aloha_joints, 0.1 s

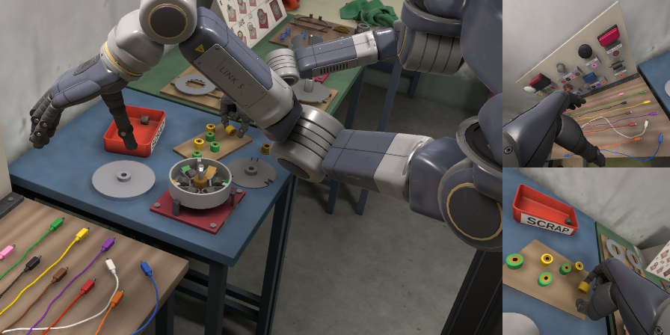R joints 94 69 -112 95 30 -51 66, 421 -494 29, 0 0 -100, 77 -64 0, 18, tips 15 24 124, 15 71 126, 6 44 74, -10 40 66, -21 40 59. L joints -43 74 40 81 -48 -98 -13, 590 66 337, 0 0 -100, -100 0 0, 96, tips 15 12 123, 21 -106 124, 4 -106 125, -13 -107 122, -28 -104 102. Torso joints 626. Base. Camera 351 742 803, 1 -81 -58, -99 -8 9
[-0.758, 1.299, 0.694, 1.412, -0.836, -1.704, -0.219, 1.00, 0.015, 0.012, 0.123, 0.021, -0.106, 0.124, 0.004, -0.106, 0.125, -0.013, -0.107, 0.122, -0.028, -0.104, 0.102, 1.649, 1.201, -1.950, 1.650, 0.532, -0.882, 1.149, 0.19, 0.015, 0.024, 0.124, 0.015, 0.071, 0.126, 0.006, 0.044, 0.074, -0.010, 0.040, 0.066, -0.021, 0.040, 0.059, 0.626, 0.000, 0.000, 0.000]

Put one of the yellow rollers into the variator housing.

[-0.758, 1.296, 0.696, 1.413, -0.835, -1.703, -0.218, 1.00, 0.015, 0.012, 0.123, 0.021, -0.106, 0.124, 0.004, -0.106, 0.125, -0.013, -0.107, 0.122, -0.028, -0.104, 0.102, 1.618, 1.216, -1.948, 1.612, 0.557, -0.863, 1.150, 0.19, 0.015, 0.024, 0.124, 0.015, 0.070, 0.126, 0.007, 0.044, 0.074, -0.010, 0.040, 0.066, -0.022, 0.040, 0.058, 0.627, 0.000, 0.000, 0.000]
